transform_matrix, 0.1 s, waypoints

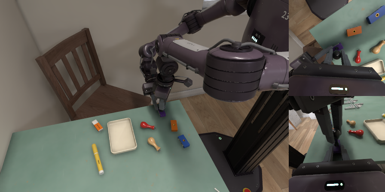R 428 -85 18, -11 88 -46, 99 12 -1, 24. L 423 -62 60, 1 0 -100, 48 88 1, 26. Camera 570 446 642, -9 -70 -71, -99 14 -1
right matrix: -0.048 0.993 -0.112 0.428 0.454 0.122 0.883 -0.085 0.890 -0.009 -0.456 0.018; gripper: 0.024
left matrix: -0.879 0.476 0.005 0.423 0.476 0.879 0.003 -0.062 -0.003 0.005 -1.000 0.060; gripper: 0.026

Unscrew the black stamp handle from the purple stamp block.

right matrix: -0.048 0.993 -0.111 0.428 0.451 0.121 0.884 -0.084 0.891 -0.007 -0.453 0.018; gripper: 0.001
left matrix: -0.962 0.274 0.004 0.423 0.274 0.962 -0.003 -0.062 -0.004 -0.002 -1.000 0.062; gripper: 0.017
